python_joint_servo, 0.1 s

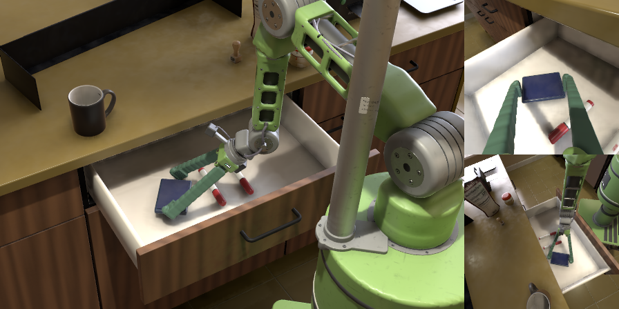R joints -45 71 106 128 43 4, 383 554 45, -6 71 -71, 100 8 0, 123. Torso joints 107. Camera -936 221 1416, 73 10 -67, 16 -99 2
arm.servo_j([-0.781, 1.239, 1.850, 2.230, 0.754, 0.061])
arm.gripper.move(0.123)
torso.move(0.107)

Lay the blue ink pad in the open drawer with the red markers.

arm.servo_j([-0.784, 1.248, 1.844, 2.239, 0.753, 0.055])
arm.gripper.move(0.113)
